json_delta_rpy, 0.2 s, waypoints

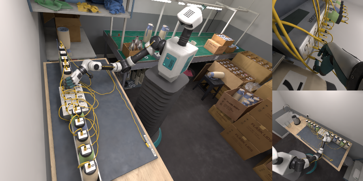R 679 -409 138, 81 -43 -40, 47 88 0, 7, tips 18 31 106, 18 63 107, 6 43 74, -10 40 66, -21 39 59. Base. Camera 952 340 870, -62 -39 -68, -67 71 21

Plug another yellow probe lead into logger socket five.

{"arm": {"position": {"x": 10.8, "y": -3.6, "z": -9.9}, "rotation": {"roll": -0.2, "pitch": 0.3, "yaw": -0.2}, "thumb": {"thumb_x": 0.3, "thumb_y": -0.4, "thumb_z": 0.3}, "index": {"index_x": -0.4, "index_y": 0.9, "index_z": 0.8}, "middle": {"middle_x": -0.1, "middle_y": 0.2, "middle_z": -0.7}, "ring": {"ring_x": -0.1, "ring_y": -0.1, "ring_z": 0.0}, "little": {"little_x": -0.3, "little_y": 0.2, "little_z": -0.7}}}
